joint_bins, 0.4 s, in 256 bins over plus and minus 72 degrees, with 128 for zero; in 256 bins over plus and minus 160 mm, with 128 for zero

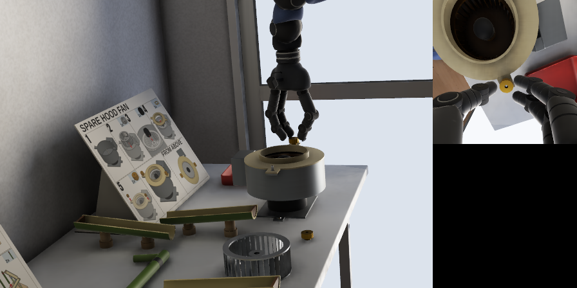R joints 131 47 -130 104 -77 24 156, 744 -385 961, -1 -1 -100, 96 -27 0, 27, tips 0 -25 176, 15 24 178, -15 25 178. Torso joints 540. Base. Camera 38 1237 1412, 48 -84 -26, -87 -48 -9

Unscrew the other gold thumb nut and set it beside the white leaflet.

127 128 128 128 129 127 128 29 128 134 128 128 122 128 128 123 128 128 128 128 128
